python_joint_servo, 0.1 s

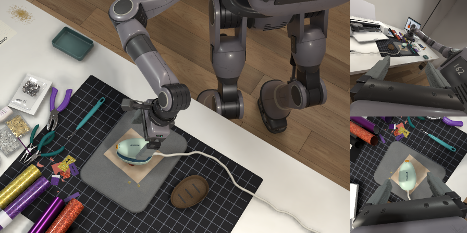R joints 51 68 -44 91 -126 105 105, 431 -539 120, -2 -39 -92, -100 5 0, 94. L joints 39 35 -16 118 -73 71 -12, 395 89 320, 6 -98 -21, -94 -12 31, 94. Torso joints 312. Camera 1047 -652 1407, -45 15 -88, 20 98 6
right.servo_j([0.886, 1.183, -0.771, 1.590, -2.201, 1.840, 1.828])
right.gripper.move(0.094)
left.servo_j([0.683, 0.615, -0.280, 2.056, -1.275, 1.232, -0.210])
left.gripper.move(0.094)
torso.move(0.312)

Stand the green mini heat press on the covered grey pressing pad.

right.servo_j([0.927, 1.222, -0.738, 1.684, -2.139, 1.908, 1.776])
